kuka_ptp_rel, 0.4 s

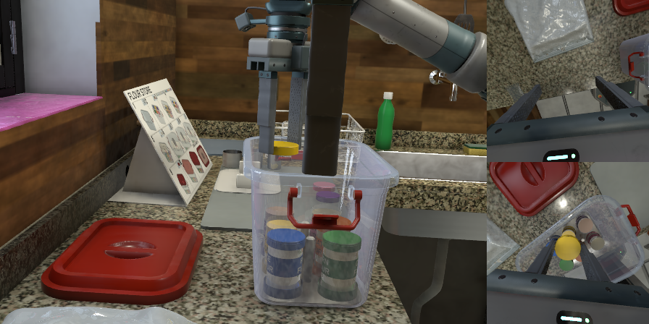R joints 117 -3 -100 82 -62 82 -63, 540 155 227, 0 3 -100, -60 -80 -2, 58. L joints 148 72 -125 95 -72 109 -159, 480 556 310, 0 0 -100, 0 -100 0, 128. Torso joints 629. Base. Camera 485 1005 392, 13 -96 -23, -99 -14 4

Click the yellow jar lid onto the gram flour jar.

R: PTP_REL {A1 -5.13, A2 3.57, A3 -2.70, A4 7.95, A5 -5.12, A6 -11.01, A7 3.39}
R: GRIP(48.4)
L: PTP_REL {A1 0.00, A2 0.11, A3 -0.01, A4 0.11, A5 -0.05, A6 -0.03, A7 0.02}
